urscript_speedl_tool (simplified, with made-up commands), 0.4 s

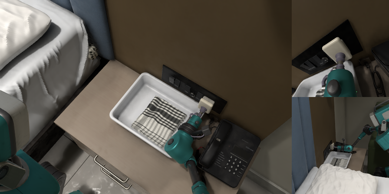R 207 885 401, 58 0 81, 77 34 -54, 0. Camera 1002, 0 90 45, 100 0 0

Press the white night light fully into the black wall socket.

speedl(in_tool([-0.002, 0.003, -0.006, 0.00, -0.01, -0.01]), a=5)
rq_move(0)
